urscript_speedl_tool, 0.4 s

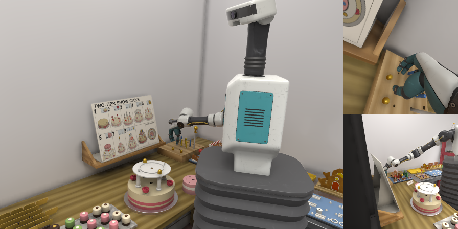R 41 575 1582, 5 100 3, -56 0 83, 37, tips 15 21 124, 24 73 125, 6 73 125, -10 40 66, -21 39 59. Base. Camera 691, 1 25 97, 100 -4 0

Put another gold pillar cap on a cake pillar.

speedl(in_tool([0.008, 0.014, 0.052, -0.05, 0.08, 0.04]), a=5)
rq_move(156)
set_thumb([0.000, 0.000, 0.000])
set_index([0.000, 0.000, 0.000])
set_middle([0.000, 0.000, 0.000])
set_ring([0.000, 0.000, 0.000])
set_little([0.000, 0.000, 0.000])
set_base([0.000, 0.000, 0.000])
